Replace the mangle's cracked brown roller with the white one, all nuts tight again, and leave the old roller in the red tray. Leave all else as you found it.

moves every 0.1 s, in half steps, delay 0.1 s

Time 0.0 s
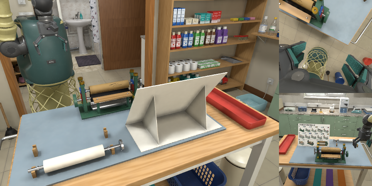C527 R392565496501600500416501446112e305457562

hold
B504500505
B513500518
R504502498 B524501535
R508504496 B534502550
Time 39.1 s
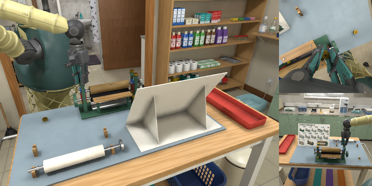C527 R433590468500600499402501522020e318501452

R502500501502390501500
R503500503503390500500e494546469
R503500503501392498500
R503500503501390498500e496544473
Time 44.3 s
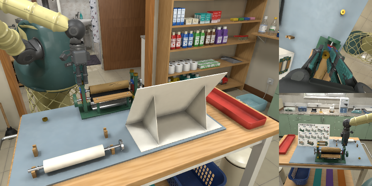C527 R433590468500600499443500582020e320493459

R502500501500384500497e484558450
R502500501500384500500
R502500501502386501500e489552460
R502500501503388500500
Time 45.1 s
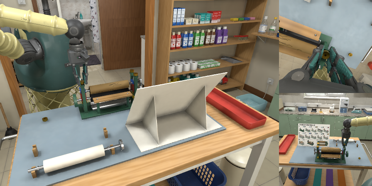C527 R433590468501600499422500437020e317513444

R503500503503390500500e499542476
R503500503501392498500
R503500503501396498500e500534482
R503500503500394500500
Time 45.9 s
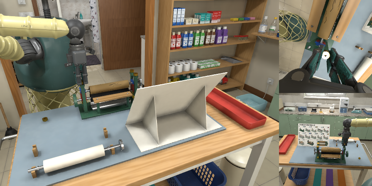C527 R433590467500600501564501423020e318527436

R503500503501396498500e505528488
R503500503501394498500
R503500503503394500500e505528488
R503500503502394501500
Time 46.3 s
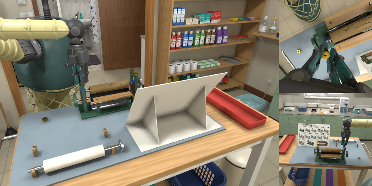C527 R433590467499600500600501490020e318532434

R503500503500396500500e505524491
R503500503501396498513
R503500503501424498500
R502500501500462500500
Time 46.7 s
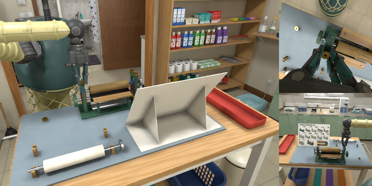C527 R433590468499600500584501555023e319535433

R500498500500488500500
hold
hold
R500500503
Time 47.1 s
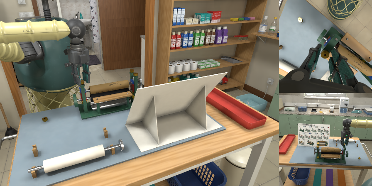C527 R433590468499600500573501569033e319536432

hold
hold
R500500500500542500500e500498500
R500500500500586500500
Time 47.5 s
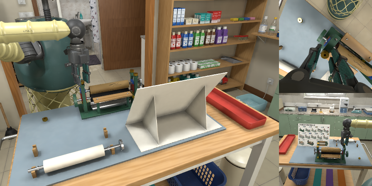C527 R433590468499600500575501566033e319536432

R502500501500604500500e496482507
R500498503500604500500
R500498500500604500500e498480509
R500498500498606499500
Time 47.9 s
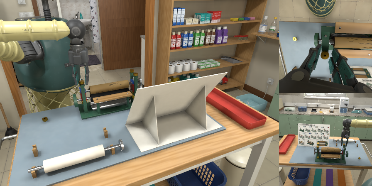C527 R433590468499600501600501496033e318531434

R502500501497606500500e498478509
R500500503499604502500
R502500501500604500500
R500498500498604499500e495474512
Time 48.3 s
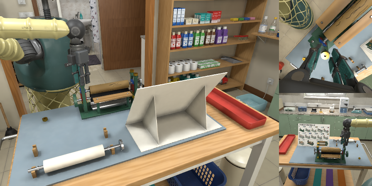C527 R433590468500600501575501433033e318527436

R499498502498604499500
R500500500500604500500e497474513
R502498501500604500500
R500498503500604500500e499470517
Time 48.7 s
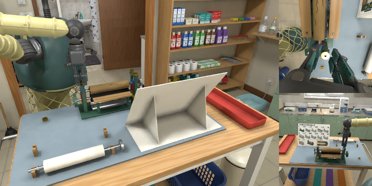C527 R433590468501600501506501400033e317521439

R500498503498606499500
R500500500499610502500e502466520
R500498500500610500500
R500500500500608500500e502464523
